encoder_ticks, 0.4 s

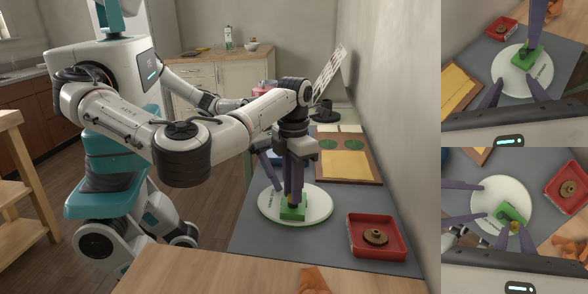R joints 73 43 -74 93 -102 95 31, 493 -229 70, -1 -1 -100, 29 -96 0, 25. L joints 45 14 -61 91 -131 59 -4, 508 -112 31, 30 -62 -72, -90 -44 0, 64. Torso joints 327. Base. Camera 354 -838 497, -4 91 -42, 99 0 -10
2882,2536,1201,3108,890,3130,2401,25,2565,2206,1359,3089,553,2723,2008,64,327,0,0,2048

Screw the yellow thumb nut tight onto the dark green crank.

2856,2523,1238,3100,867,3151,2974,0,2563,2200,1349,3072,546,2725,2005,64,327,0,0,2048
